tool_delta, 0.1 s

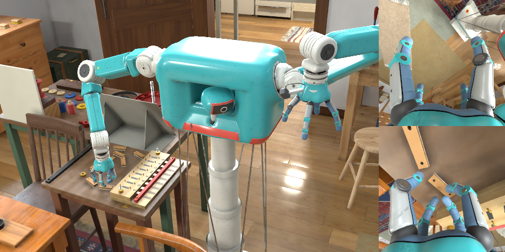R -422 1122 1491, -3 100 1, 97 3 -23, 48, tips 0 -52 125, 19 0 124, 0 9 117, -18 0 124. L 298 603 1024, 0 100 -1, -90 0 44, 126, tips 0 73 123, 73 0 123, 0 -73 123, -73 0 123. Base. Camera 1162, -3 50 86, 100 6 0

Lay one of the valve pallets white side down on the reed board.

R500500500500500500506t500486497i500500500m500493495r500500500 B500500500
